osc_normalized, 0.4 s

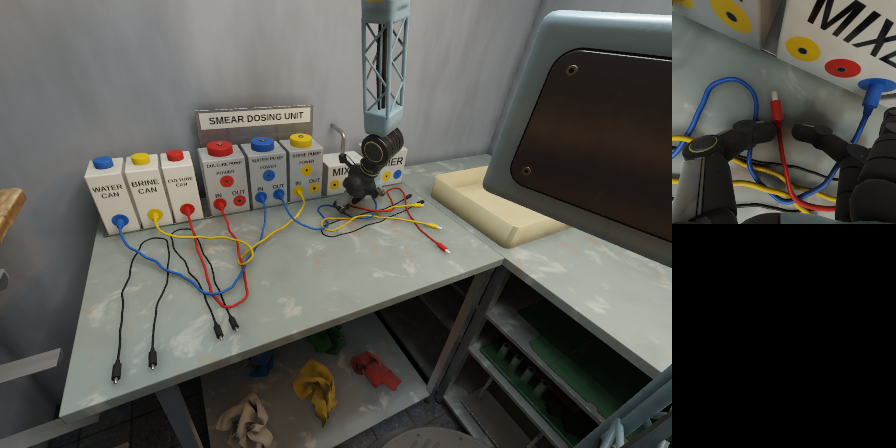R 713 -256 813, 44 -12 -89, 2 -99 15, 18, tips 0 -22 158, 30 125 156, 0 20 160, -30 125 157. Camera 119 391 1332, 59 -58 -56, -67 -74 7

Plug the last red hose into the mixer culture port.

[0.003, -0.017, -0.005, 0.064, -0.029, -0.006, 0.77, 0.000, 0.000, 0.000, 0.000, 0.000, 0.000, 0.000, 0.000, 0.000, 0.000, 0.000, 0.000]
